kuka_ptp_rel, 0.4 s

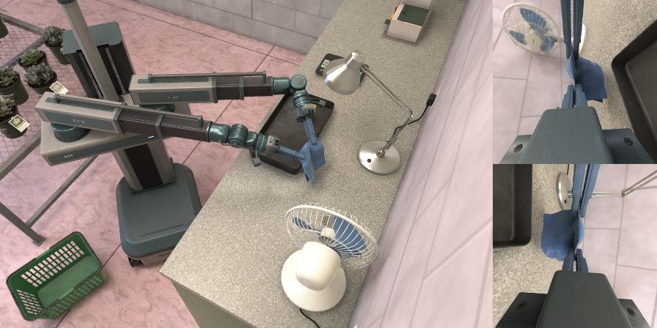R joints -61 133 152 3 -17 -86, 487 634 148, 45 84 -30, 25 21 95, 4. L joints 74 84 89 72 -80 -159, 433 702 146, 95 -9 -31, -32 -27 -91, 4. Torso joints 641. Camera 1191 255 1225, -56 14 -82, 28 96 -3

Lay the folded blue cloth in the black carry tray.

R: PTP_REL {A1 -1.40, A2 7.7, A3 7.2, A4 27.24, A5 -7.84, A6 -23.30}
R: GRIP(0.0)
L: PTP_REL {A1 6.31, A2 -3.5, A3 -3.7, A4 -3.95, A5 -0.31, A6 2.37}
L: GRIP(0.0)
